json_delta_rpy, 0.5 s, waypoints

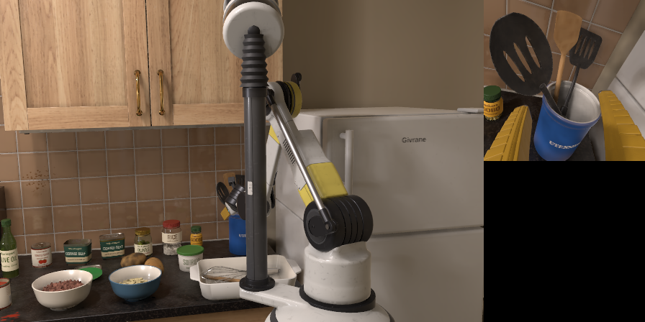R 464 576 187, 76 54 -35, 65 -62 44, 97. Camera -989 -427 625, 82 55 -15, 56 -83 -2

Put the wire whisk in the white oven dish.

{"arm": {"position": {"x": 28.2, "y": -39.8, "z": 12.7}, "rotation": {"roll": 4.8, "pitch": 12.6, "yaw": -1.4}}}
